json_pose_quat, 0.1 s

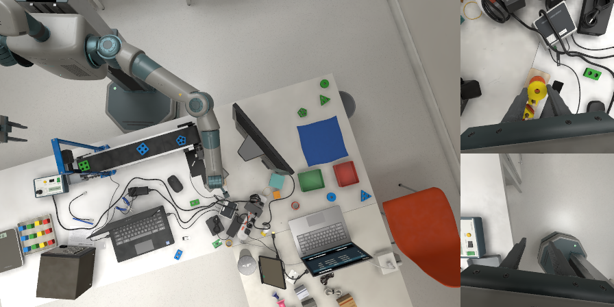R 393 -363 148, 0 0 -100, -100 -8 0, 59. L 604 679 81, 0 -1 -100, 71 -70 1, 50. Base. Camera 578 756 1462, -9 -1 -100, -3 100 -1
{"right": {"position": [0.393, -0.363, 0.148], "rotation": [0.001, 0.736, -0.677, 0.000], "gripper": 0.059}, "left": {"position": [0.604, 0.679, 0.081], "rotation": [0.007, 0.923, 0.385, -0.003], "gripper": 0.050}, "base": [0.000, 0.000, 0.000]}

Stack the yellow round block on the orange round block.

{"left": {"position": [0.605, 0.679, 0.080], "rotation": [0.007, 0.923, 0.385, -0.002], "gripper": 0.040}}
